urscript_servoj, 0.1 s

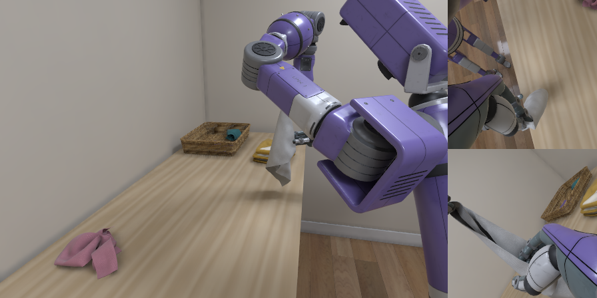R joints 81 48 -68 117 2 -14 150, 523 32 1037, 4 100 -5, 100 -4 0, 20, tips 15 29 124, 21 64 126, 4 64 126, -13 65 121. L joints 147 19 -82 79 106 -107 -135, 538 37 1202, 68 -18 -71, 66 -27 70, 0, tips 11 -46 123, 22 -45 124, 4 -52 127, -13 -47 122. Torso joints 395. Base. Camera -318 634 1333, 88 -36 -30, -38 -92 -3
servoj([1.4056, 0.8344, -1.1803, 2.0486, 0.0423, -0.2513, 2.6201]) # right
rq_move(201) # right
set_thumb([0.015, 0.029, 0.124]) # right
set_index([0.021, 0.064, 0.126]) # right
set_middle([0.004, 0.064, 0.126]) # right
set_ring([-0.013, 0.065, 0.121]) # right
servoj([2.5629, 0.3245, -1.4359, 1.3860, 1.8415, -1.8731, -2.3508]) # left
rq_move(255) # left
set_thumb([0.011, -0.046, 0.123]) # left
set_index([0.022, -0.045, 0.124]) # left
set_middle([0.004, -0.052, 0.127]) # left
set_ring([-0.013, -0.047, 0.122]) # left
set_torso([0.395])
set_base([0.000, 0.000, 0.0000])

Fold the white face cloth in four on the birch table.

rq_move(202) # right
set_index([0.021, 0.064, 0.125]) # right
set_ring([-0.013, 0.064, 0.121]) # right
set_thumb([0.018, -0.064, 0.115]) # left
set_index([0.019, -0.034, 0.119]) # left
set_middle([0.005, -0.042, 0.122]) # left
